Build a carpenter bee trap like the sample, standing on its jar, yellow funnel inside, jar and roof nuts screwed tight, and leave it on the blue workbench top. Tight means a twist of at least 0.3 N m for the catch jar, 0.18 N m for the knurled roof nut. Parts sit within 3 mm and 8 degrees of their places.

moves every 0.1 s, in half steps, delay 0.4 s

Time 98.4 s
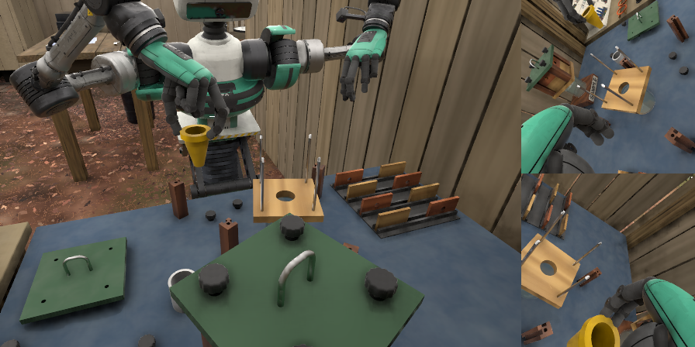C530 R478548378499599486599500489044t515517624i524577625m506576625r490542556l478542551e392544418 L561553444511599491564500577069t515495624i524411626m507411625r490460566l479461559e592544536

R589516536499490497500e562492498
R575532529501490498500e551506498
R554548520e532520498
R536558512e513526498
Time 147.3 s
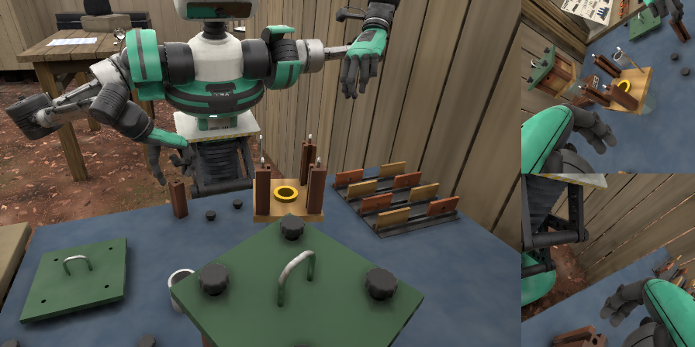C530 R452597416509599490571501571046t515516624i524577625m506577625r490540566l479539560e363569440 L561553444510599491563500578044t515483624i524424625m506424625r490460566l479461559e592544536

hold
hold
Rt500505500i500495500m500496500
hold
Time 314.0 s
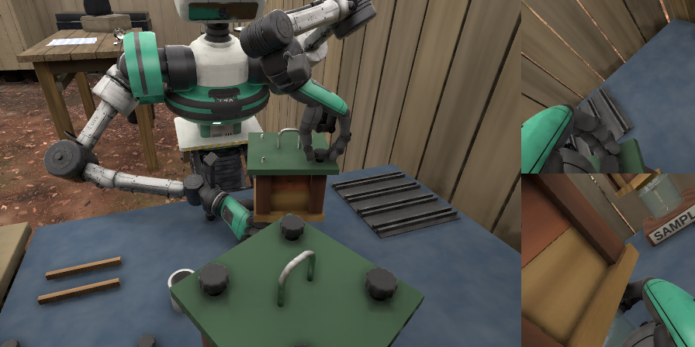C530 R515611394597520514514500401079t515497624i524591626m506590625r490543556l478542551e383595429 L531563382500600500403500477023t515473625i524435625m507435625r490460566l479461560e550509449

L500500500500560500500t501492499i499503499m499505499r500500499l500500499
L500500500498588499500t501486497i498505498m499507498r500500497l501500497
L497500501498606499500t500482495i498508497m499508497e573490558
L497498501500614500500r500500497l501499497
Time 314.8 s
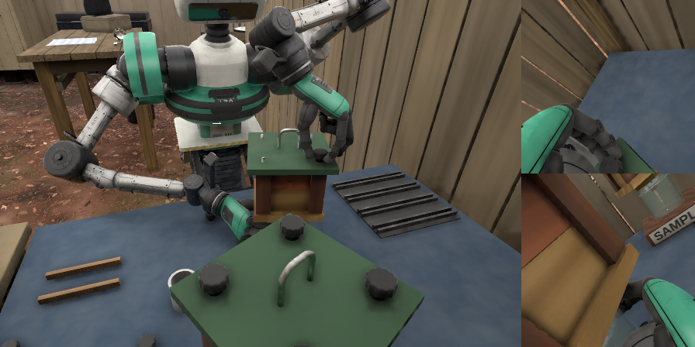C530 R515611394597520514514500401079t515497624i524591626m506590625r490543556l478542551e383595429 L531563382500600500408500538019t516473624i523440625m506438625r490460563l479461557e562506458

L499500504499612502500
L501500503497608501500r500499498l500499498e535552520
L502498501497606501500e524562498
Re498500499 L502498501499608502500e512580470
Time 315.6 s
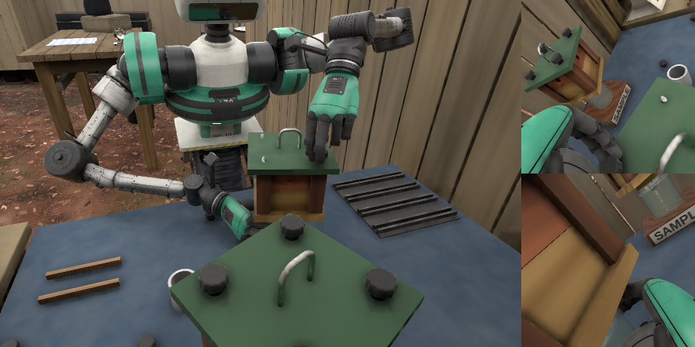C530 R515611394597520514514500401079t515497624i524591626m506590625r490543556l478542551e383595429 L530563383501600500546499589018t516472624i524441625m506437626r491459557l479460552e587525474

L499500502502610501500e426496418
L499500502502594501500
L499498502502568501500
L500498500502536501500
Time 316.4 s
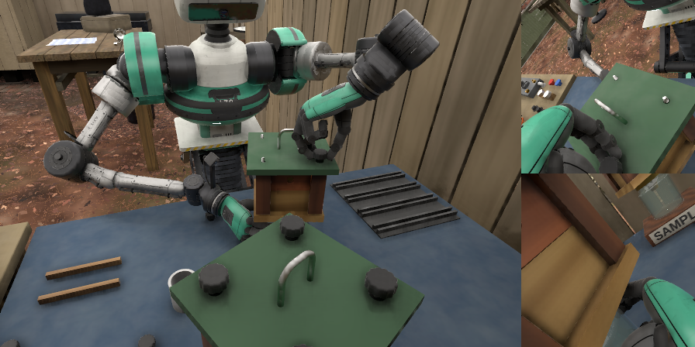C530 R515611394597520514514500401079t515497624i524591626m506590625r490543556l478542551e383595429 L530563383500600499592500460018t515472624i524441625m506437626r490457556l478458551e569535448

Lt500497499i500501499m500502499
L500500500500494500500t500501500i500500499m499500500
L498500499500472500500i500499500m500499500e526496523
L500498500500444500500t500501500i500498500m500498500
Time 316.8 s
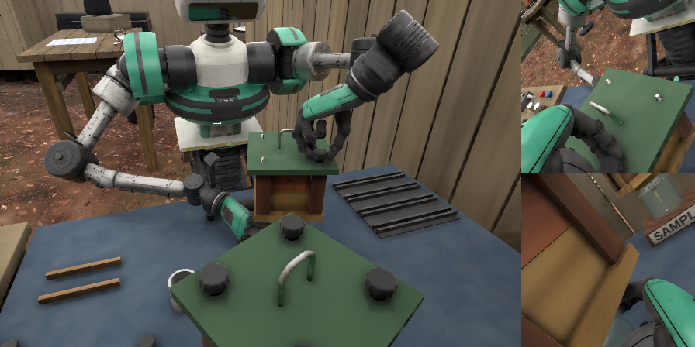C530 R515611394597520514514500401079t515497624i524591626m506590625r490543556l478542551e383595429 L530563383500600500589500454019t515473624i524441625m507437626r490457556l478458551e567535447

L500498500500416500500t500502500i500497500m500497500
L500500500499396502500t500505500i500492500m500494500r500501502l500501501e575500578
L500498500499386502500t500503500i500491500r500502504l501502503
L500498500499386502500t501500500i500494500m500497499r500503505l501502506e552480579
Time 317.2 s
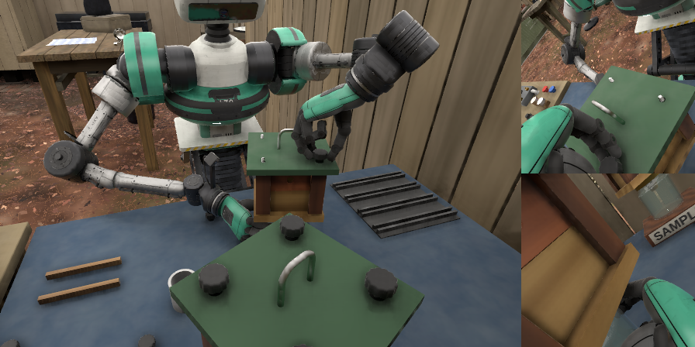C530 R515611394597520514514500401079t515497624i524591626m506590625r490543556l478542551e383595429 L530563383500600500593500462022t515475625i524440625m506436626r490457556l478458551e569535448

L498496499497388501500r500501506l500501504
L498498499497390501500e518460553
L498498499499394502500t500499500i500501500r500499503l500500502
L498498499499396502500r500500502
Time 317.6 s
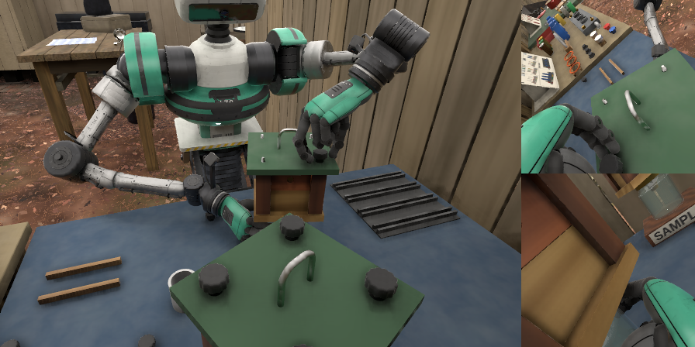C530 R515611394597520514514500401079t515497624i524591626m506590625r490543556l478542551e383595429 L530564383501600501595499532032t514478625i524432625m507430626r490458558l478459552e583534463

L499500497500392500500r500500502e475450492
L501500496500388500500l501500501
L501500496501386498500m500501500e444442458
L501498498501384498500r500501501l500500501
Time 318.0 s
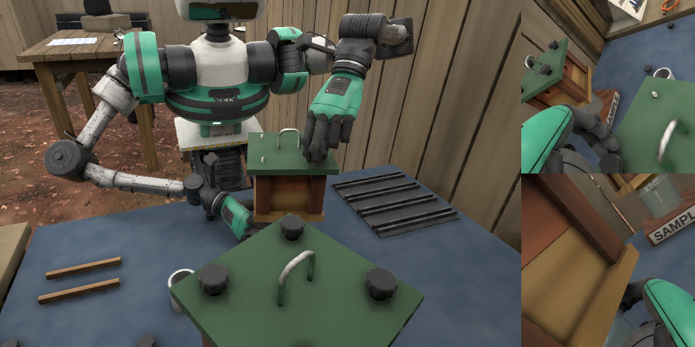C530 R515611394597520514514500401079t515497624i524591626m506590625r490543556l478542551e383595429 L530563383500600501542499591032t515477625i524430625m507430625r490459564l478460557e587526474

L503496499501384496500l500501501e420456437
L503498499501384496500
L502498501501384498500e412480437
L499500502503386499500e402476446
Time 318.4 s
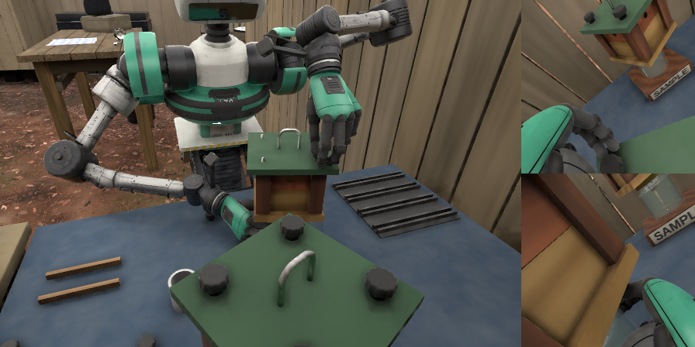C530 R515611394597520514514500401079t515497624i524591626m506590625r490543556l478542551e383595429 L531564382498600501464498593031t515476625i524431625m507430625r490459566l479460558e580516469

L499498502503402499500e408476461
L499496502501424498500
L501498503501456498500
L502500501503482499500
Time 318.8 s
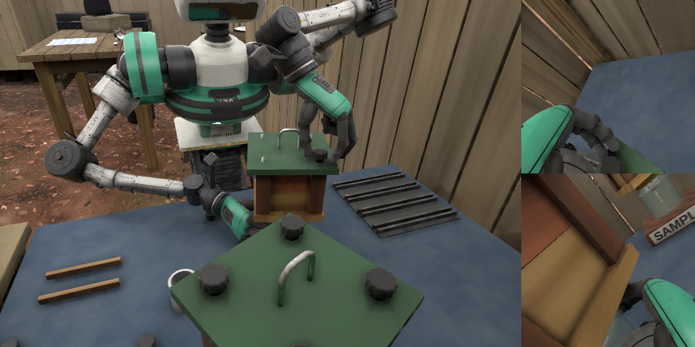C530 R515611394597520514514500401079t515497624i524591626m506590625r490543556l478542551e383595429 L531563382499600500406499534031t515476625i524431625m507430625r490460566l479461559e563509456

hold
hold
Lt500498500i500501500m500501500
L499498502t500494500i500504500m500504500
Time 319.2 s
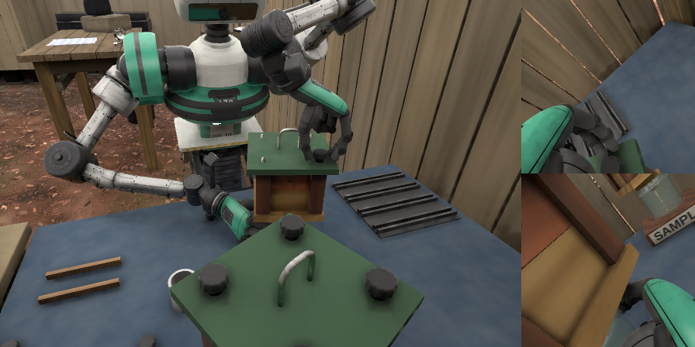C530 R515611394597520514514500401079t515497624i524591626m506590625r490543556l478542551e383595429 L531563382500600499402499479031t515476625i524431625m507431625r490460566l479461559e550507450

hold
Lt500499500i500505500m500504500
Lt500501499i500505500m500504500
L502500501500506500500i500505500m500504500
L500500500500526500500i499505500m500505500e512488515
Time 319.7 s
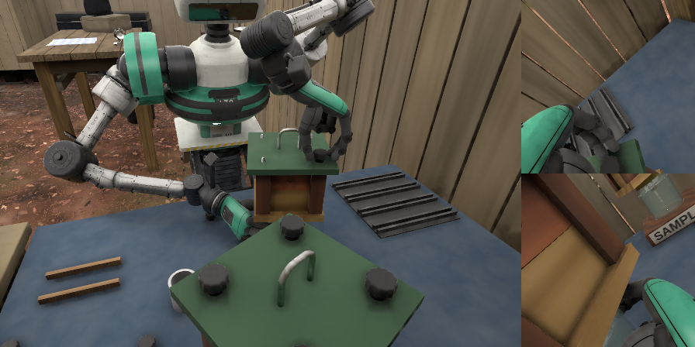C530 R515611394597520514514500401079t515497624i524591626m506590625r490543556l478542551e383595429 L531563382500600500403500477028t515475625i524432625m507432625r490460566l479461559e549508449

L500500500498550499500i499505500m500499500
L497500501498578499500t500495499i499502499m500501499
L497500501500600500500t500484496i499506497m499506497r500500498l500499498e566486554
L497498501500608500500t501474492i498511495m499512495r500500497l501500497
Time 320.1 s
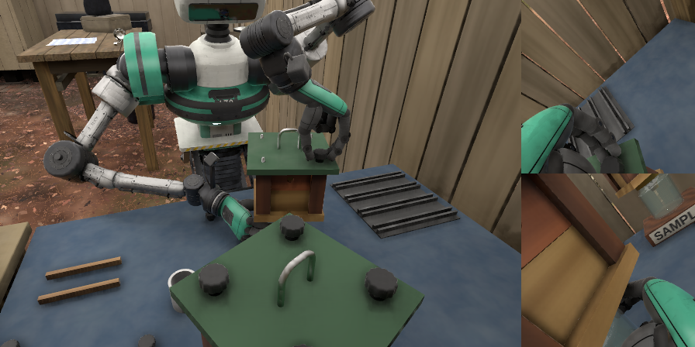C530 R515611394597520514514500401079t515497624i524591626m506590625r490543556l478542551e383595429 L531563382500600500402500479023t515475624i524438625m507437625r490460566l479461559e549508449

L497498501500610500500t501473491i498514495m499513495r500500497l501499497
L497498503500612500500r500500497l501499498e585528562
L499498504497612501500r500500497l500500498
L499498504497610501500m500513494r500500497l500500498e572548556
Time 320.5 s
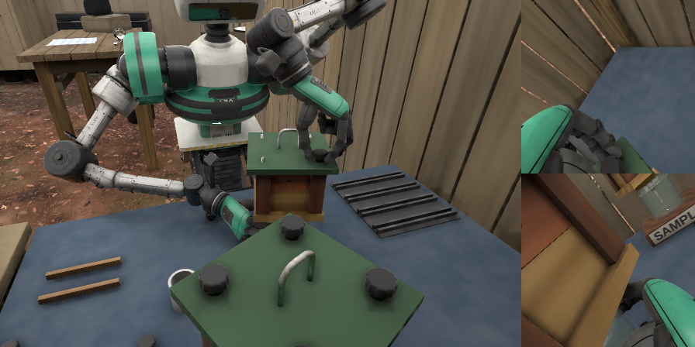C530 R515611394597520514514500401079t515497624i524591626m506590625r490543556l478542551e383595429 L531563382500600500405500531020t516474624i524439625m506438625r490460566l478461559e559504457

L499498504499610502500r500500497l500500498
L499498504500606500500
L499498502497602501500t500475491r500499497l500499498
L501500503497602501500
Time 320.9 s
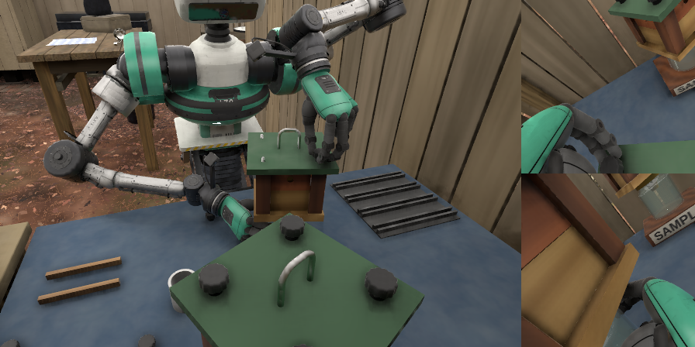C530 R515611394597520514514500401079t515497624i524591626m506590625r490543556l478542551e383595429 L530563382500600501458499591018t517472624i524440625m505438625r490460562l479460556e576510470

L501500503499604502500
L501498503502606501500r500499499l500499499
L501498503502608501500
L501500503500610500500
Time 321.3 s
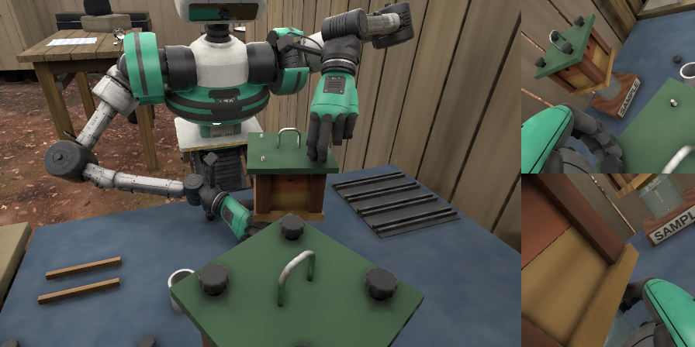C530 R515611394597520514514500401079t515497624i524591626m506590625r490543556l478542551e383595429 L530563383501600501534499594018t516472624i524440625m506438625r490460559l479460553e586522475

L501500503500610500500t500474491r499499499l500500499e443516420
L499498502502594501500
L497498501502568501500
L499500502500552500500e456490460
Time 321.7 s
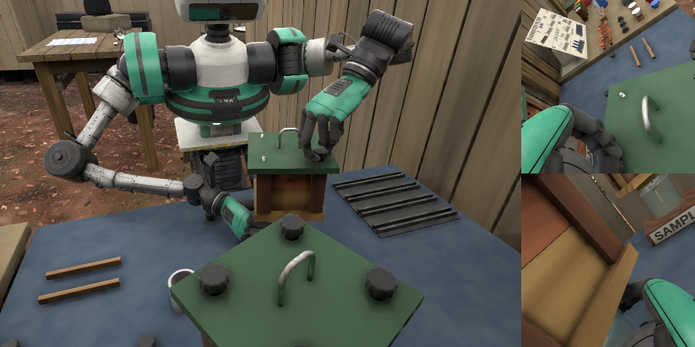C530 R515611394597520514514500401079t515497624i524591626m506590625r490543556l478542551e383595429 L530564383501600500590499543018t516472624i524440625m506438625r490459557l478458552e585531466

L501500503500546500500
L499498502501532498500
L499498502501514498500
hold
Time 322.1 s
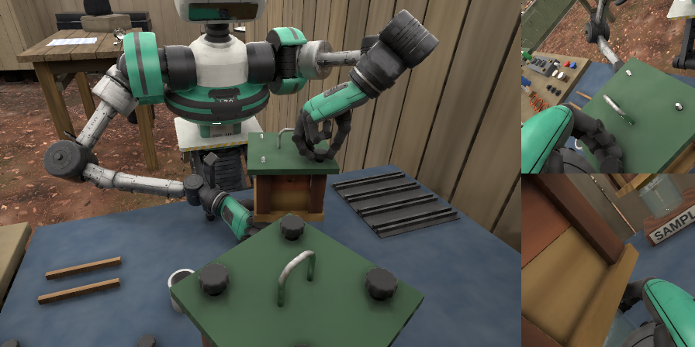C530 R515611394597520514515500401079t515497624i524591626m506590625r490543556l478542551e383595429 L530563383500600500597500477018t515472624i524441625m506438625r490458556l478458551e573534452

hold
Lt501477492i498511496m500512495r500499499
L498500499t500489497i499505498m500506498r500499500
Lt500501500i500499500m499500500r500501500
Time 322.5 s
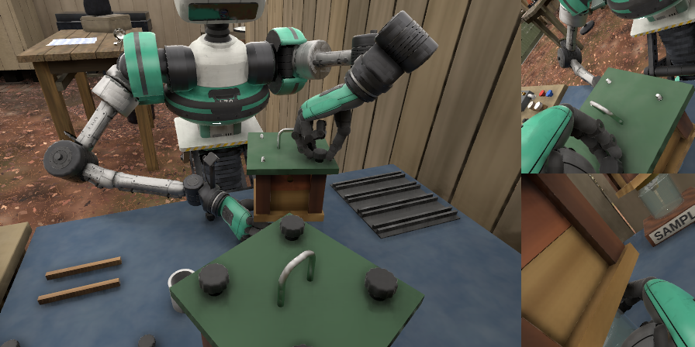C530 R515611394597520514514500401079t515497624i524591626m506590625r490543556l478542551e383595429 L530563384500600500589500455018t515472624i524441625m506438625r490458556l478458551e567533448

Lm500499500r500501500
Lt500501500i500498500m500498500
L501498503500496500500t500501500i500498500m500498500
L500498500500476500500t500503500i500496500m500496500
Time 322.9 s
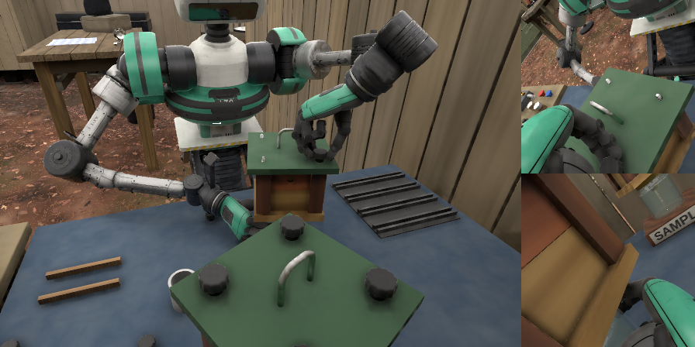C530 R515611394597520514514500401079t515497624i524591626m506590625r490543556l478542551e383595429 L530564384500600500589500455019t515473624i524441625m506438625r490457556l478458551e567533448

L500498500500452500500t501504500i500492500m500494500r500501502l500501504e541496535
L500500500500426500500t500502500r500501506l500501503
L500498500499406502500t500499500r500501505l501502505
L500498500499396502500l500500503e565486583
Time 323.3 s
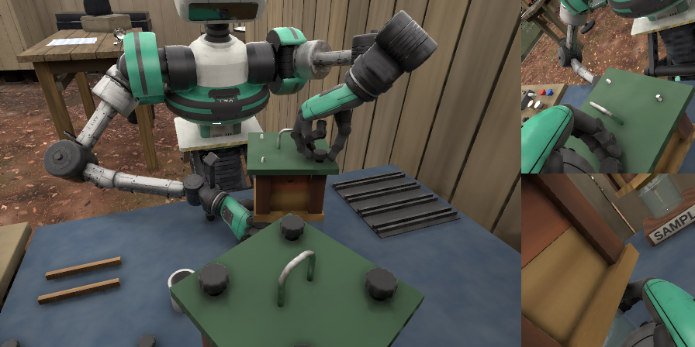C530 R515611394597520514514500401079t515497624i524591626m506590625r490543556l478542551e383595429 L530563384500600500591500458024t515476624i524438625m506436625r490458556l478458551e567533448

L501498498499394502500t500498500r500499504l500499503
Rm499483499 L499498497497394501500l500500502
L499500497497394501500r500500502e523466558
L499498497499396502500r500500502
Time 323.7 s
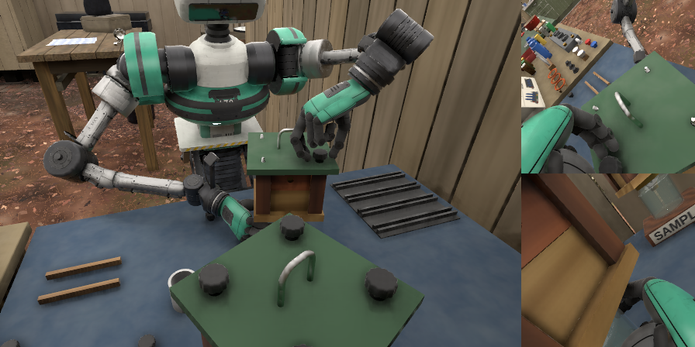C530 R515611394597520514514500401079t515497624i524591626m506590625r490543556l478542551e383595429 L530564383501600501599499514032t515478624i524431625m506430625r490460561l478460555e579533458

L500498500499398502500l501500501e493448527
L501498498497398501500r500500501
L501498498498396499500e463440490
L501500496501394498500l500501501
